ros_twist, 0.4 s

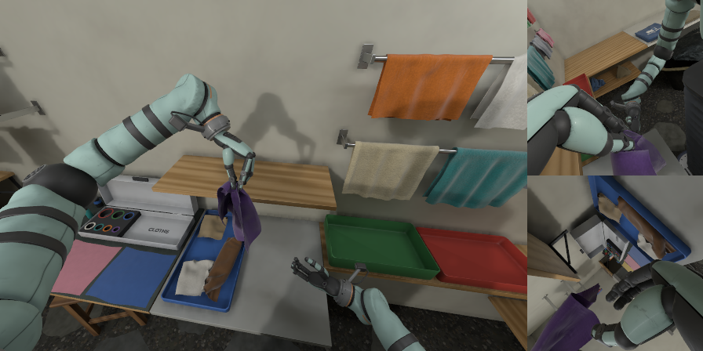R 386 -50 259, 19 68 71, 19 68 -70, 28, tips 13 19 104, 18 60 105, 3 60 105. L 399 116 507, -39 -1 -92, -5 100 1, 0, tips 14 -31 106, 18 -43 106, 3 -38 106. Base. Head 9 36. Camera 85 13 769, 80 12 -59, 15 -99 0

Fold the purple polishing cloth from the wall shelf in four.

right_twist: {linear: {x: 0.000, y: 0.000, z: 0.000}, angular: {x: 0.00, y: 0.00, z: 0.00}}
right_gripper: {position: 0.028}
right_thumb: {thumb_x: 0.000, thumb_y: 0.000, thumb_z: 0.000}
right_index: {index_x: 0.000, index_y: 0.000, index_z: 0.000}
right_middle: {middle_x: 0.000, middle_y: 0.000, middle_z: 0.000}
left_twist: {linear: {x: 0.000, y: 0.000, z: 0.000}, angular: {x: 0.00, y: 0.00, z: 0.00}}
left_gripper: {position: 0.000}
left_thumb: {thumb_x: 0.000, thumb_y: 0.000, thumb_z: 0.000}
left_index: {index_x: 0.000, index_y: 0.000, index_z: 0.000}
left_middle: {middle_x: 0.000, middle_y: 0.000, middle_z: 0.000}
cmd_vel: {linear: {x: 0.000, y: 0.000}, angular: {z: 0.000}}
head: {pan: 0.00, tilt: 0.00}
